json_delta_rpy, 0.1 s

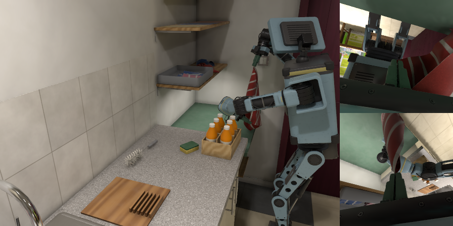R 325 -110 1307, 25 36 -90, -82 57 0, 1. L 312 -44 914, -87 -5 -49, 6 -100 0, 2. Base. Camera 96 1740 1659, 39 -85 -36, -91 -41 -2

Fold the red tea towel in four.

{"right": {"position": {"x": 2.6, "y": -4.3, "z": 0.9}, "rotation": {"roll": -0.2, "pitch": 0.3, "yaw": -2.6}}, "left": {"position": {"x": 0.4, "y": 0.6, "z": 5.8}, "rotation": {"roll": 0.0, "pitch": -0.6, "yaw": 0.0}, "grip": 0.00}}
